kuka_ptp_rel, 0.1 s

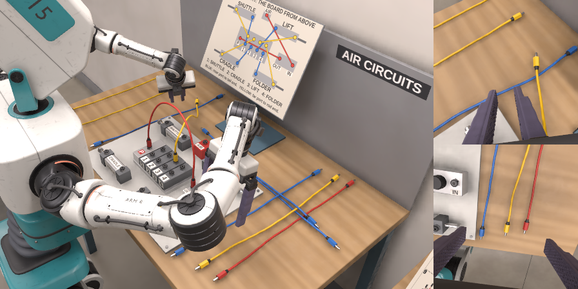R joints 120 61 -111 104 112 -101 38, 383 -326 179, -21 -1 -98, 6 -100 0, 128. L joints 101 24 -113 77 73 -87 -59, 613 269 92, 28 48 -83, 91 -42 7, 27. Torso joints 385. Base. Camera -70 -924 1000, 45 62 -64, 81 -59 0

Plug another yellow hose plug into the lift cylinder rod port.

L: PTP_REL {A1 -0.33, A2 -0.12, A3 -1.79, A4 0.44, A5 -3.45, A6 1.27, A7 -0.73}
